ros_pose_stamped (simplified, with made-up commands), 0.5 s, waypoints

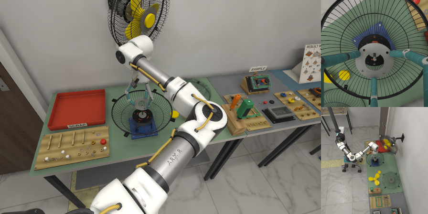R 613 -310 1005, 0 0 -100, 79 61 0, 72, tips 0 -41 199, 37 23 199, -38 21 199. Base. Camera 9 -314 1601, 69 -10 -72, -9 -99 6
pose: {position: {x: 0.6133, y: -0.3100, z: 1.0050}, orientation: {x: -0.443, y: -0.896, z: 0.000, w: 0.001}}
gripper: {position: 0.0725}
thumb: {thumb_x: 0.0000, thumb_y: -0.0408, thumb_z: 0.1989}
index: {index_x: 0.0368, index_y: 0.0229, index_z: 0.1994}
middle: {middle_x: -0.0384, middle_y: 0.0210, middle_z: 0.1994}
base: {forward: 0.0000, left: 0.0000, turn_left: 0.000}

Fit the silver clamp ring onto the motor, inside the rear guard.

pose: {position: {x: 0.6122, y: -0.3098, z: 0.9392}, orientation: {x: -0.439, y: -0.898, z: 0.000, w: 0.001}}
gripper: {position: 0.0579}
thumb: {thumb_x: 0.0000, thumb_y: -0.0256, thumb_z: 0.1967}
index: {index_x: 0.0167, index_y: 0.0100, index_z: 0.1955}
middle: {middle_x: -0.0166, middle_y: 0.0094, middle_z: 0.1953}
base: {forward: -0.0008, left: 0.0003, turn_left: 0.000}
